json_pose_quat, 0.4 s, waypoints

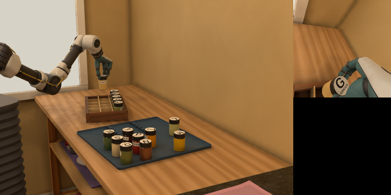R 681 -149 170, 0 0 -100, 98 18 0, 39, tips 16 21 124, 23 75 125, 6 75 125, -10 43 56, -22 42 51. Base. Camera -885 -1665 637, 76 59 -26, 61 -79 -1
{"arm": {"position": [0.681, -0.149, 0.170], "rotation": [0.000, 0.642, 0.767, -0.001], "gripper": 0.039, "thumb": [0.016, 0.021, 0.124], "index": [0.023, 0.075, 0.125], "middle": [0.006, 0.075, 0.125], "ring": [-0.010, 0.043, 0.056], "little": [-0.022, 0.042, 0.051]}, "base": [0.000, 0.000, 0.000]}

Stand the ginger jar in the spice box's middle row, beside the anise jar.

{"arm": {"position": [0.680, -0.153, 0.170], "rotation": [0.000, 0.642, 0.766, 0.001], "gripper": 0.024, "thumb": [0.017, 0.044, 0.118], "index": [0.022, 0.065, 0.124], "middle": [0.006, 0.066, 0.123], "little": [-0.021, 0.041, 0.051]}, "base": [-0.001, -0.002, 0.000]}
